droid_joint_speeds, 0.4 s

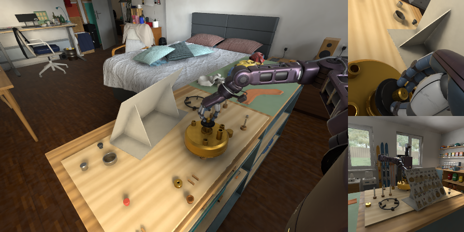R joints 115 72 -118 112 98 -47 -5, 470 -241 164, 0 -1 -100, 75 66 -1, 21, tips 13 22 104, 20 56 105, 5 57 105, -8 34 55, -18 33 50. Torso joints 683. Base. Camera 179 257 573, 57 -58 -58, -72 -70 -1

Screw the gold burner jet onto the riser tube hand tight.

[-0.40, -0.41, 0.35, -0.90, 1.26, -0.95, -2.58, 0.74, 0.000, 0.000, 0.000, 0.000, 0.000, 0.000, 0.000, 0.000, 0.000, 0.000, 0.000, 0.000, 0.000, 0.000, 0.000, 0.001, 0.000, 0.000, 0.000]
